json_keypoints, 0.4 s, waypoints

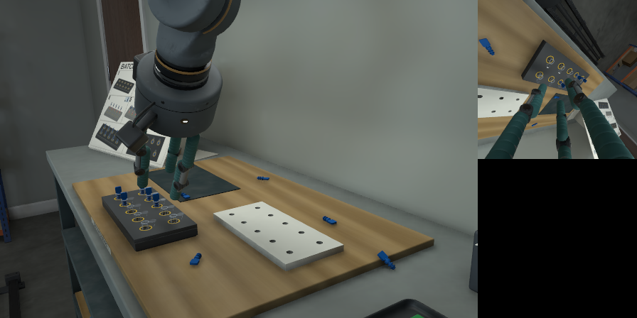R 410 -13 101, 3 60 -80, -98 17 9, 44. Base. Camera 223 -592 278, 47 85 -25, 87 -49 -4
{"arm": {"points": [406.7, -85.3, 196.7, 441.4, -18.9, 97.6, 378.4, -8.0, 103.7]}, "base": [0.0, 0.0, 0.000]}

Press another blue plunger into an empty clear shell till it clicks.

{"arm": {"points": [398.1, -122.0, 209.7, 431.6, -81.8, 97.1, 372.6, -106.0, 89.2]}}
